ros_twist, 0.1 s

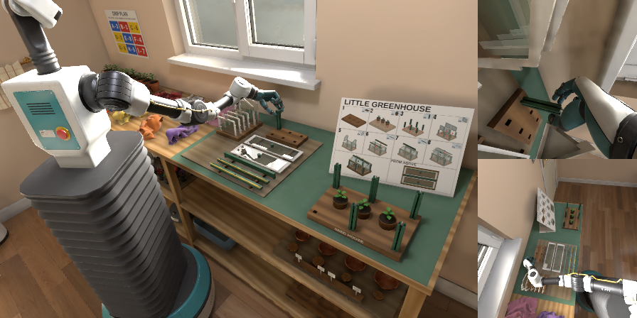R 546 -617 884, -38 -62 -69, 85 -52 0, 30, tips 15 24 124, 24 69 125, 6 69 126, -10 40 66, -21 39 60. Base. Camera -755 -759 1555, 79 22 -58, 18 -97 -13

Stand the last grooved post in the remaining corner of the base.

twist: {linear: {x: 0.000, y: 0.000, z: 0.000}, angular: {x: 0.00, y: 0.00, z: 0.00}}
gripper: {position: 0.019}
thumb: {thumb_x: 0.000, thumb_y: 0.000, thumb_z: 0.000}
index: {index_x: 0.000, index_y: 0.000, index_z: 0.000}
middle: {middle_x: 0.000, middle_y: 0.000, middle_z: 0.000}
ring: {ring_x: 0.000, ring_y: 0.000, ring_z: 0.000}
little: {little_x: 0.000, little_y: 0.000, little_z: 0.000}
cmd_vel: {linear: {x: 0.000, y: 0.000}, angular: {z: 0.00}}
